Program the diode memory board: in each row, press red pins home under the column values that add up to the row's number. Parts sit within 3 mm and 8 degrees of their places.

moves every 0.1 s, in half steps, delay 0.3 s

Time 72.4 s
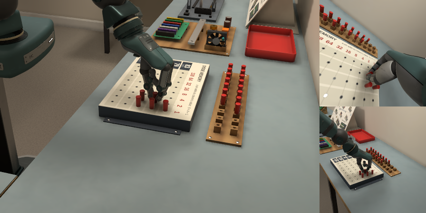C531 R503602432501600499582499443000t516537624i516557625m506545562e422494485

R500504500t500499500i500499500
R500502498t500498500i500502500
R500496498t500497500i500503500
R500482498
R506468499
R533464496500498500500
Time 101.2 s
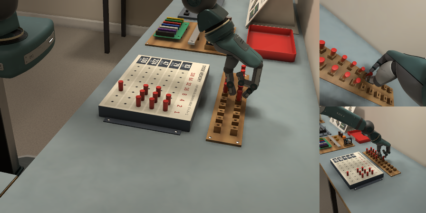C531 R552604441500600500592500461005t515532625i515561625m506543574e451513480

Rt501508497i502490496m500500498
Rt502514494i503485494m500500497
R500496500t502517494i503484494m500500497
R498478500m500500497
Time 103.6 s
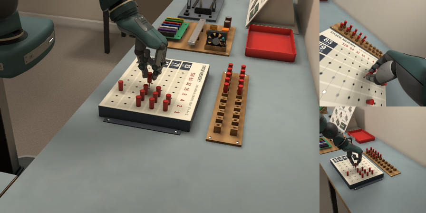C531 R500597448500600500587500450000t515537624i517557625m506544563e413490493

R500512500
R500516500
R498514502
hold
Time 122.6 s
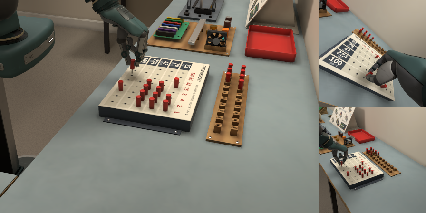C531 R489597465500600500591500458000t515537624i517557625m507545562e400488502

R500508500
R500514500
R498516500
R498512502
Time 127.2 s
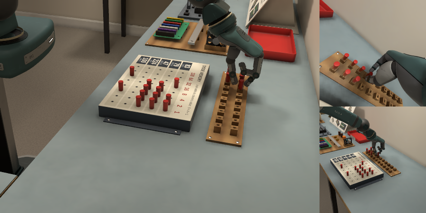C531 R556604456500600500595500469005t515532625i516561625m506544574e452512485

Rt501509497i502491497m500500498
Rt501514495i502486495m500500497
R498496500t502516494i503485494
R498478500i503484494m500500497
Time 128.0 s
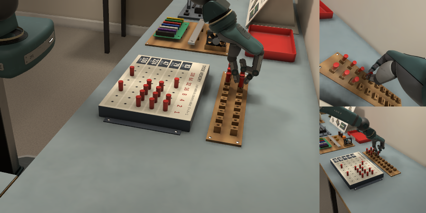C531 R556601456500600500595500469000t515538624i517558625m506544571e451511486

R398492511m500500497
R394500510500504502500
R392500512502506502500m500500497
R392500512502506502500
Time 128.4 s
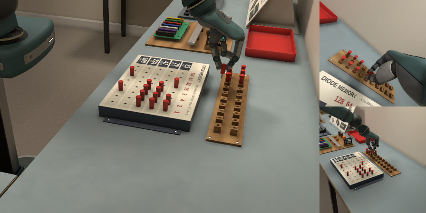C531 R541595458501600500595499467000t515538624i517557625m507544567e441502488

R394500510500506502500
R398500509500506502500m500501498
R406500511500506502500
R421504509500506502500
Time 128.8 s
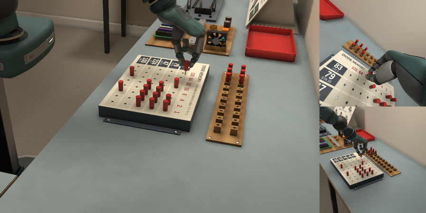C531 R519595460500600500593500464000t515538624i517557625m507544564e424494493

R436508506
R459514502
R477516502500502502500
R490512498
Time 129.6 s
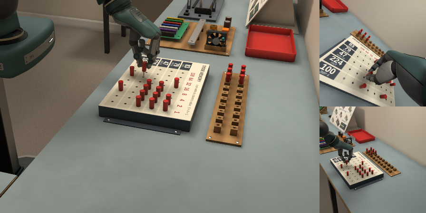C531 R496598463500600500591500460000t515538624i517557625m507545562e406489499

R500502500
R500506500500500500500
R500512502
R500516502
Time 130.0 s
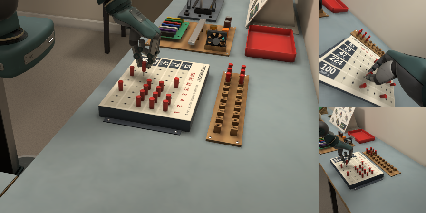C531 R496598463500600500591500460000t516538624i517557625m507545562e406489499

R498514502
R498508502
hold
hold
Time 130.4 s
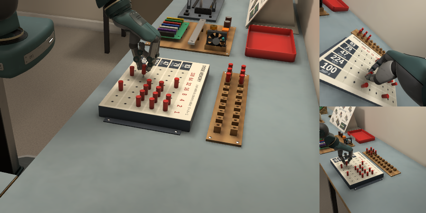C531 R496600463500600500591500460000t516538624i517557625m507545562e408489498

hold
R498508500t504521491i502478490
R498512500t504523491i503476489
R500518500t504523490
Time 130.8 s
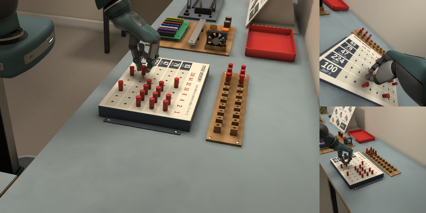C531 R496600463500600500591500460000t516538624i517557625m507545562e408489498

R500520502i501476488
R498518502t505523490i503476489
R498512500i504477489
hold
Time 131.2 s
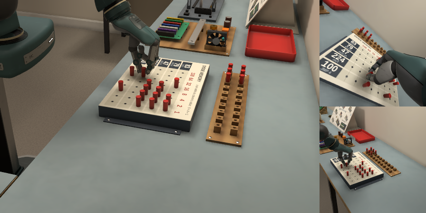C531 R496602463500600500591500460000t516538624i517557625m507545562e409489498

hold
R500508500t503518493i502483493
R500504500t501506498i501494498
R500502500t500499500i501501500
R500496500t501497500i501503500
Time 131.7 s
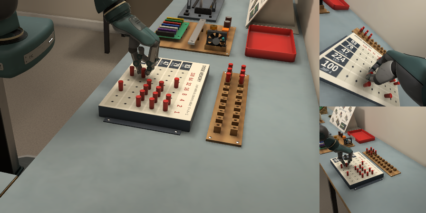C531 R496602463500600500591500460000t516538624i517556625m507545562e410489497

R500484500
R504470499
R529464499500498500500
R559470501500494500500t499499500m500499502
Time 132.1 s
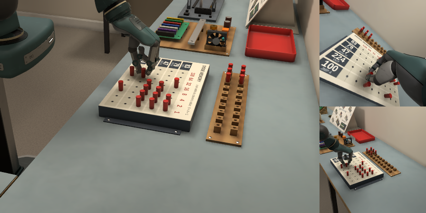C531 R496602463500600500592500460002t516535624i517559625m507545562e409489498

R587484502500490500500i499501500m500499506
R603492505500490500500
R609498506500490500500t499499500m500500504
R609500506500492498500
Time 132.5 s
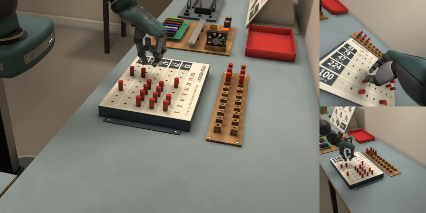C531 R502596463500600500592500461004t517534624i517560625m507545563e410489498

R609502506500492498500i499501500m499500502
R607502504500492498500
R601504505500494498500m500500502
R591510505500494498500m500500502
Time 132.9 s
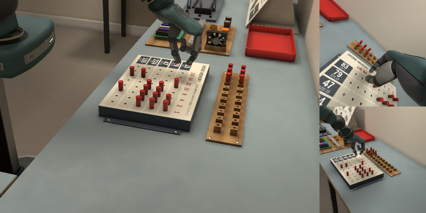C531 R523595464499600500595501468005t516533624i516561625m507544568e425494494

R566526505m500500502
R540538504m500500502
R518536501m500500502
R506528501m500500502
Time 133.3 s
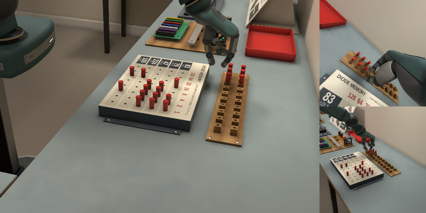C531 R544596465499600500596501472005t516533624i515562625m506544571e441502491

R500516500m500500502
hold
hold
hold
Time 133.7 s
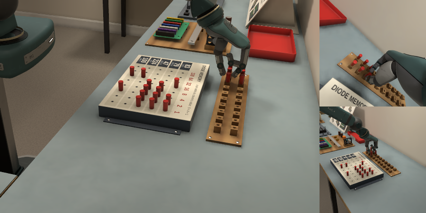C531 R550603465499600500596501473005t516533624i515562625m506544573e447507490

Rt499504500i500496500
hold
Rt500504500
Rt500501500i500499500
Rt501505498i501495498m500500499
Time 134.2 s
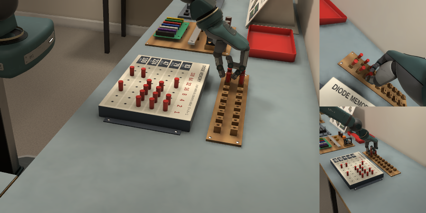C531 R550604465500600500596500473004t515533624i515561625m506544574e447507489

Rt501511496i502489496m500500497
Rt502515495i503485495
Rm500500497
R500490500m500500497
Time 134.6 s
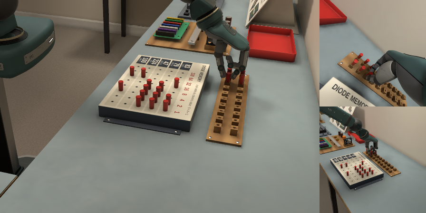C531 R550604465500600500596500473001t515536624i516559625m506544574e447507489

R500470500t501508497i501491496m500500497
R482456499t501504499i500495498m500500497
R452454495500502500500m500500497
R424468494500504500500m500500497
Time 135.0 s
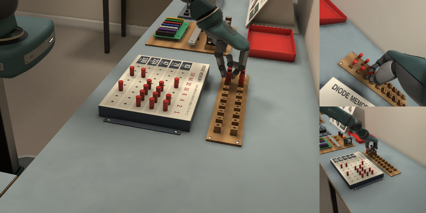C531 R550603465500600500596500473000t515537624i517558625m506544570e447507490

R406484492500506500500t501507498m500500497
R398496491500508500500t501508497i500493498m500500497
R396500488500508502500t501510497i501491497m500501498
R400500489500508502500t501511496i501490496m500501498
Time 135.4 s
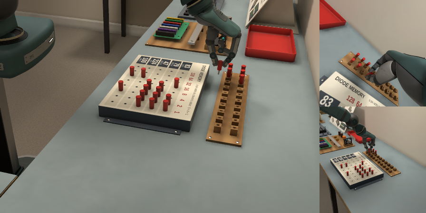C531 R541595464500600500596500472000t515536624i517558625m507544567e438500491

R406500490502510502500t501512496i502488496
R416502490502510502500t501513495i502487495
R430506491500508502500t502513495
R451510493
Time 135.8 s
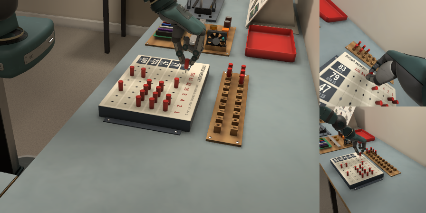C531 R520594463500600500594499466000t515537624i516557625m507545564e422493494

R470516496500502502500t501509497i501491497
R486514497500502500500t501505499i501495499
R494508497
R498502498
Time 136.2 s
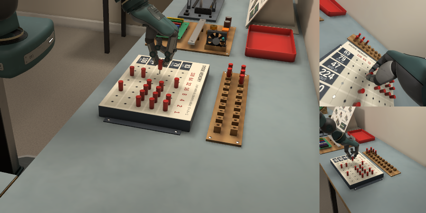C531 R505596461500600500592500461000t515537623i516557625m507545563e412490497

Rm500500501
hold
R500502500
R500504502
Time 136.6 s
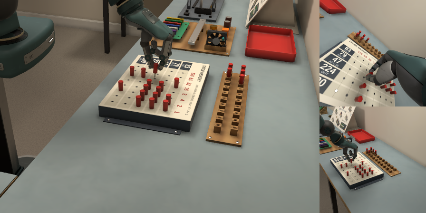C531 R504597461500600500592500460000t515537624i516558625m507545563e412490496

R502508502
R500514502
R498516502
R498512502
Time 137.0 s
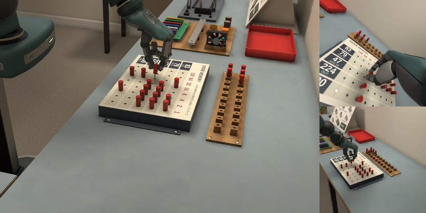C531 R504598461500600500592500460000t515537624i516558625m507545564e412490496

hold
hold
Rt501507498i501493497
Rt501508497i501491496m500500499
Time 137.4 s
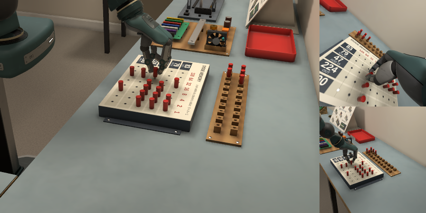C531 R503600461500600500592500460000t515537624i516558625m507545564e414490496

Rt501510496i501490496
R498504502t502517494i503484494
R500508500t502513496i502488496
R500514500t501510497i501490497
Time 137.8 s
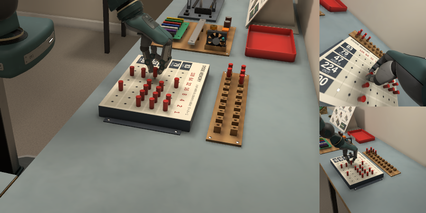C531 R503601462500600500592500460000t515537624i516557624m507545563e414490496

R500520500t501512496i501487495
R498520500t502515494i503485494
Rt502517493i503483493
Rt502520492i503481492
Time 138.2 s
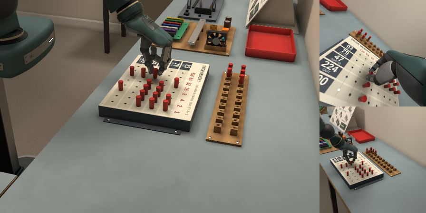C531 R503602462501600500592499460000t515537624i516557625m507545563e415490495

Rt502522491i503479491
hold
R500508500t501511496i502489496
R500504500t500499500i497500500
R502500498t500498500i496502500
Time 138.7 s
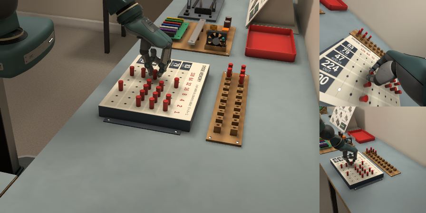C531 R503603462501600500592499460000t516537623i516557624m507545563e415491495

R500498498
R500488498
R500474500
R516466501500498500500
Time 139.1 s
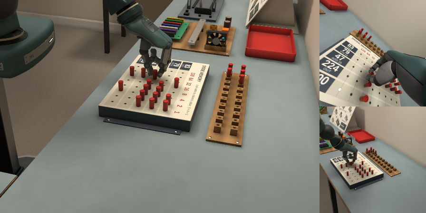C531 R503603462500600500592500461001t515535624i516558625m507545563e415491495

R545464500500496500500
R575474500500492500500t500500501m500500502
R597488502500492500500t500498500i500502500
R607498504500492500500t500498501m500499507
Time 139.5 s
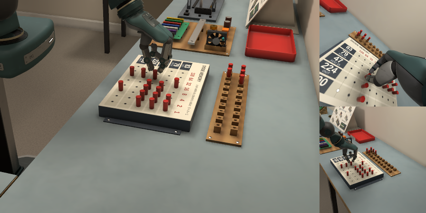C531 R504598462500600500592500461002t516535623i516558625m507545563e413490496

R609500505500492500500t500498500i500502500m500499504
R609500505500492500500i500502501m500499507
R609500506500492498500t500499500m499500505
R607504506500494498500m499500505
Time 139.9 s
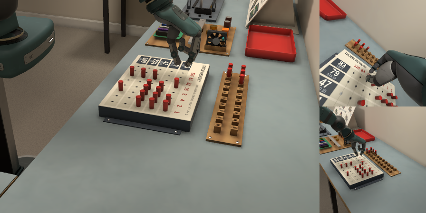C531 R523595462500600500594500466003t515534624i516559625m507544566e425494493

R599508505500494498500
R581518503
R555532502498496498500
R528538501
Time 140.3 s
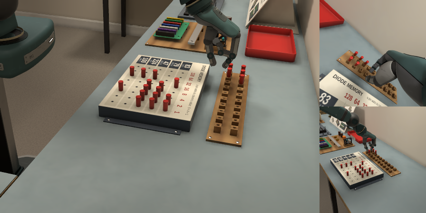C531 R545595463499600500596501471005t515533624i516562626m506543573e441503490

R510534500
R502522500
hold
hold
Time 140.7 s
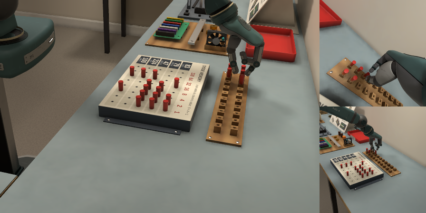C531 R557601463499600500597501474005t515533624i516562626m506543574e452511488

hold
R500500500t500504501i500494500
hold
Rt500505500i501493500
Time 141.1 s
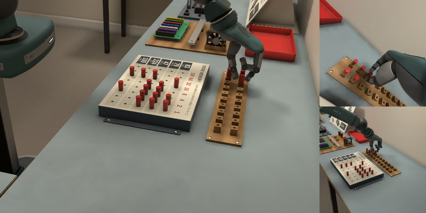C531 R558604463500600500597500474005t515533624i516562626m506543574e453512488

Rt500504499i501495499
Rt501509497i502490496m500500498
Rt501515494i502484493m501500497
R498488500t501517494i502483493
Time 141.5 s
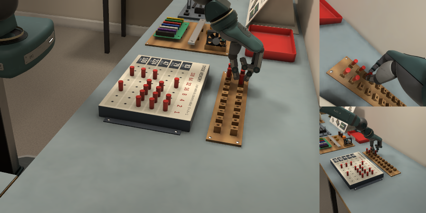C531 R558604463500600500597500474001t515535625i516558627m506543574e453512488

R496464499t501511496i502488496m500500497
R475452503500502500500t501507498i501492498m500500497
R437458508m500500497
R408472513500502500500t501507498m500500497
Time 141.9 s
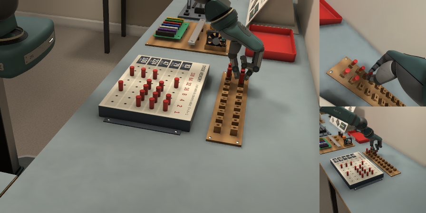C531 R558602463500600500596500474000t515536624i516557626m507544571e452512488

R391486514500504500500i502491497m500500497
R385496515t501509497i502489496m500500497
R383500514500504502500t501511496i502488495m500500497
R383500514502504502500t502513496i502487495m500500497
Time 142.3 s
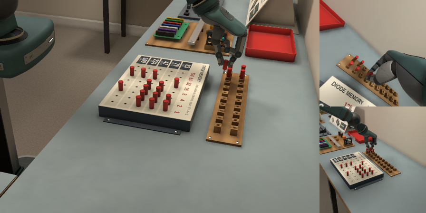C531 R544595465501600500596499472000t515536624i516557626m506544568e442503490

R383500514502504502500t502515495i502486494m500501498
R385502515500504502500t502516495i503484494
R388502513500504502500m500501499
R400502511502506502500
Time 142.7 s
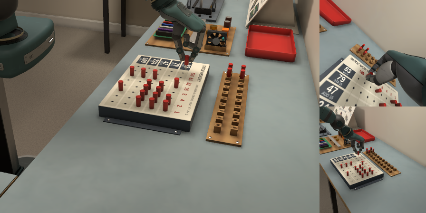C531 R520594468501600500595499469000t515536624i516556626m507544564e424493495

R417504509502506502500
R438510506
R460516505500502502500
R482516501t502511497i501489496
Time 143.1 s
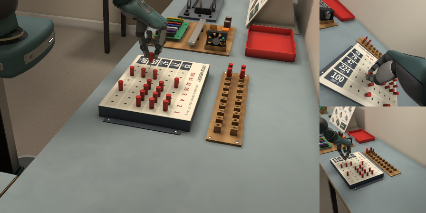C531 R498595471501600500594499466000t515537624i517556626m507545563e406489500

Rt502506498i500493497
hold
R500500500t501507498
Rm500500501
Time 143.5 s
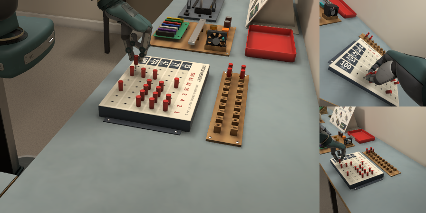C531 R491597472500600500594500465000t515536624i517557626m507545563e399488502

hold
R498502500
R498508500
R498516500
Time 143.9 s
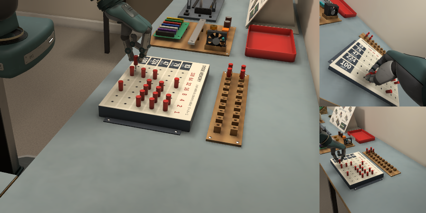C531 R491598472500600500594500465000t516536624i516557625m507545563e400488502

R500516500
R498512500
Rt501508498i501492498
Rt501510497i501490497
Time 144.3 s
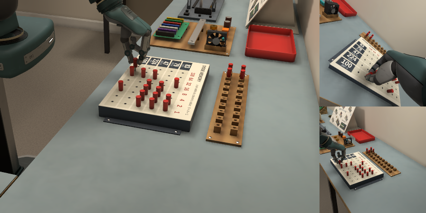C531 R491600472500600500594500465000t516536624i516557625m507545564e401488502

Rt501511496i501488496m500500499
Rt502513496i502487495
Rt502514495i503485494
R500504500t502521492i504478491
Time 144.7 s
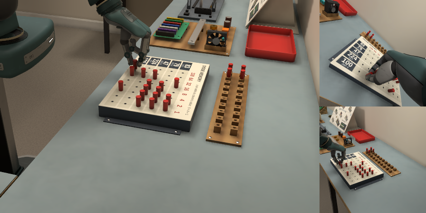C531 R490600472500600500594500465000t516536624i516557626m507545564e402488501

R500508500t503524490i504476489
R500514500
R500520502
R498520502
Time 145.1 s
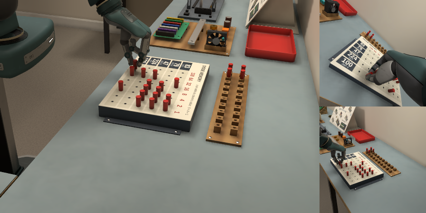C531 R491601472500600500594500465000t516537624i517556626m507545563e402488501

hold
hold
hold
R500508500t501512496i501488495
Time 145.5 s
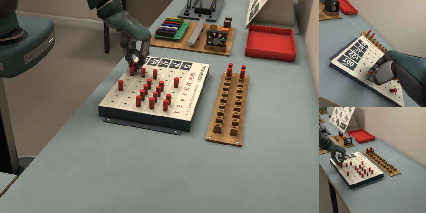C531 R491602472500600500594499465000t516537624i517556625m507545563e403488501

R500504498t500501500i500499500
R500500498t500498500i500502500
R500496498t500497500i500504500
R500482500
R506466499
R536464501500496500500
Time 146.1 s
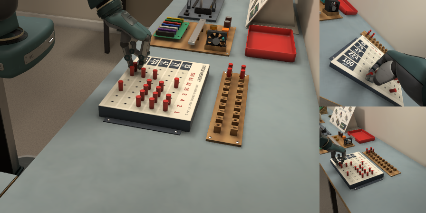C531 R491602472500600500594500465002t516534624i517558626m507545563e403488501

R571472501500494500500i500501500m500499504
R600486501500492500500
R611494503500490500500i499501500m500499508
R618498502500490500500i499500500m500500505
